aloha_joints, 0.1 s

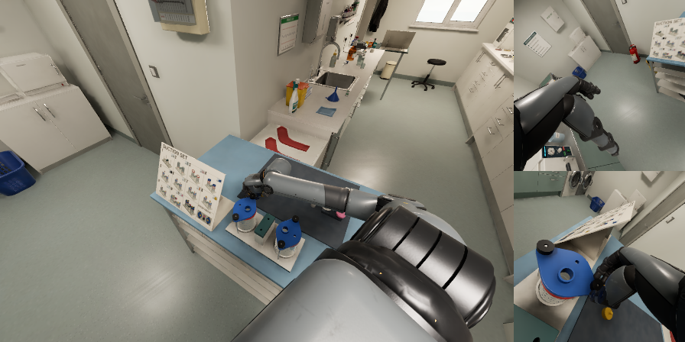R joints -1 56 -22 104 49 -42 3, 524 -346 168, 0 0 -100, 93 37 0, 23, tips 17 26 123, 25 66 125, 6 65 125, -13 40 66. L joints -24 71 65 127 90 -97 16, 371 482 601, 0 0 -100, -100 0 0, 96, tips 17 13 122, 29 -106 123, 6 -107 125, -18 -107 121. Torso joints 928. Base. Head -38 45. Camera 114 -50 825, 56 -44 -71, -62 -79 0
[-0.421, 1.236, 1.139, 2.221, 1.568, -1.694, 0.275, 1.00, 0.017, 0.013, 0.122, 0.029, -0.106, 0.123, 0.006, -0.107, 0.125, -0.018, -0.107, 0.121, -0.015, 0.979, -0.382, 1.813, 0.859, -0.742, 0.049, 0.24, 0.017, 0.026, 0.123, 0.025, 0.066, 0.125, 0.006, 0.065, 0.125, -0.013, 0.040, 0.066, 0.928, 0.000, 0.000, 0.000, -0.665, 0.785]

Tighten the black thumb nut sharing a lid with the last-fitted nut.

[-0.422, 1.235, 1.140, 2.220, 1.568, -1.695, 0.274, 1.00, 0.017, 0.013, 0.122, 0.029, -0.106, 0.123, 0.006, -0.107, 0.125, -0.018, -0.107, 0.121, -0.054, 0.900, -0.349, 1.835, 0.654, -0.793, 0.257, 0.04, 0.019, 0.049, 0.115, 0.024, 0.054, 0.121, 0.006, 0.056, 0.120, -0.013, 0.040, 0.063, 0.928, 0.000, 0.000, 0.000, -0.663, 0.785]
